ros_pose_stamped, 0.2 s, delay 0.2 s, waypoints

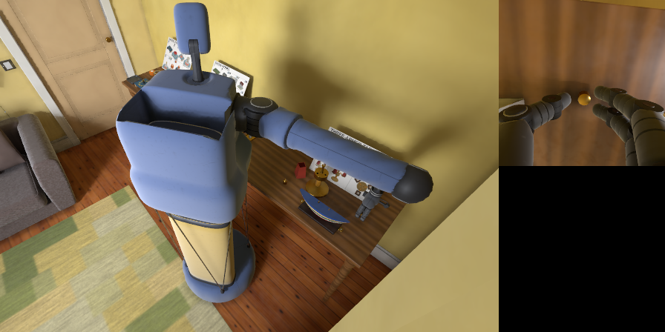R 185 -851 829, -4 2 -100, -86 50 5, 34, tips 0 -28 176, 15 28 178, -15 28 178. Base. Camera -738 -439 2082, 65 17 -74, 25 -97 0
pose: {position: {x: 0.1849, y: -0.8513, z: 0.8287}, orientation: {x: 0.497, y: -0.867, z: -0.020, w: 0.013}}
gripper: {position: 0.0338}
thumb: {thumb_x: 0.0000, thumb_y: -0.0284, thumb_z: 0.1764}
index: {index_x: 0.0152, index_y: 0.0277, index_z: 0.1781}
middle: {middle_x: -0.0152, middle_y: 0.0281, middle_z: 0.1779}
base: {forward: 0.0000, left: 0.0000, turn_left: 0.000}

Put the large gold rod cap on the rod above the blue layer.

pose: {position: {x: 0.1845, y: -0.8508, z: 0.8223}, orientation: {x: 0.497, y: -0.867, z: -0.019, w: 0.012}}
gripper: {position: 0.0239}
thumb: {thumb_x: 0.0000, thumb_y: -0.0244, thumb_z: 0.1761}
index: {index_x: 0.0152, index_y: 0.0237, index_z: 0.1771}
middle: {middle_x: -0.0152, middle_y: 0.0241, middle_z: 0.1769}
base: {forward: -0.0001, left: -0.0004, turn_left: 0.000}
